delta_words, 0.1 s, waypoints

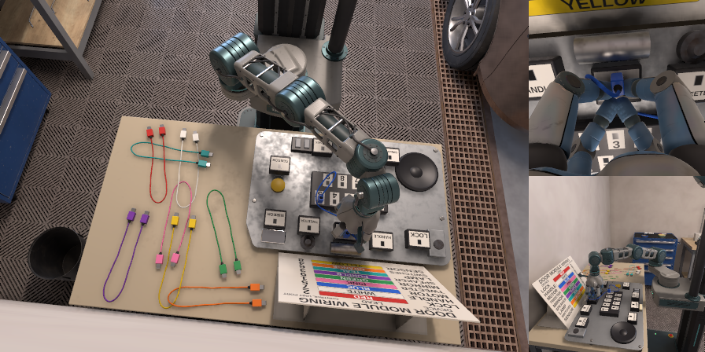R 247 1008 256, -3 100 -6, -58 3 82, 6, tips 0 -16 155, 20 0 157, 0 9 151, -9 0 151. Base. Camera 1074, 1 93 38, 100 -1 0

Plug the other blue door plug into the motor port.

R up 1 tipaway 1 close 6t500519489i466500477m500479485r521500485 B500500500
